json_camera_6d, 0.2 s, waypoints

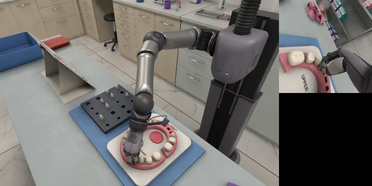R -14 231 642, -1 78 62, -39 57 -73, 6, tips 13 28 105, 21 47 105, 6 47 105, -9 36 47. Base. Camera 645, -5 -77 -64
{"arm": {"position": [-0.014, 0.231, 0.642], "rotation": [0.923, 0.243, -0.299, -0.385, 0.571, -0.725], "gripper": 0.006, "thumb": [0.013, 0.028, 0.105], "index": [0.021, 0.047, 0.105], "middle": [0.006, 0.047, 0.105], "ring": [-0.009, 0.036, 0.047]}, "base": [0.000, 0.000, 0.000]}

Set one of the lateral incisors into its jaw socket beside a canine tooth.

{"arm": {"position": [-0.014, 0.231, 0.641], "rotation": [0.923, 0.242, -0.300, -0.386, 0.572, -0.724], "gripper": 0.004, "thumb": [0.013, 0.028, 0.105], "index": [0.021, 0.047, 0.105], "middle": [0.006, 0.047, 0.105], "ring": [-0.009, 0.036, 0.047]}, "base": [0.000, 0.000, 0.000]}
